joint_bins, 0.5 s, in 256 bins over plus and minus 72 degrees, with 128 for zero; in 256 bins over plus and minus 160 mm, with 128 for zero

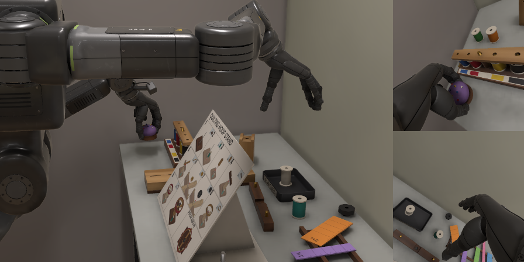R joints 91 15 -89 84 54 -79 72, 570 3 267, 0 0 -100, 100 0 0, 96, tips 15 -12 123, 21 106 124, 4 106 125, -13 107 122, -28 104 102. L joints -19 16 20 133 0 -86 38, 288 411 78, 0 0 -100, -70 -72 0, 45, tips 15 -17 124, 23 -77 125, 6 -78 125, -10 -40 61, -21 -39 55. Torso joints 315. Base. Camera 119 -1138 638, 19 92 -34, 98 -20 0

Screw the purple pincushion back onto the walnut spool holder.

128 128 128 128 128 128 128 255 128 128 128 128 128 128 128 128 128 128 128 128 128 128 128 149 130 120 131 116 99 138 81 128 128 128 128 128 128 128 128 128 128 127 126 128 127 126 128 128 128 128
